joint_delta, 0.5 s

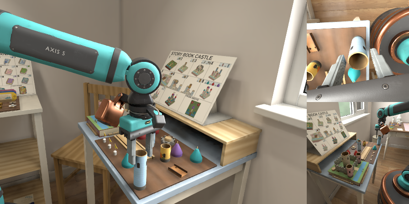R joints 9 -18 124 0 74 -126, 455 -62 108, 0 -1 -100, -89 -45 0, 50. Camera 335 -547 415, 28 91 -29, 96 -28 4

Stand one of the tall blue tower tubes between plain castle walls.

R500501504500495500497
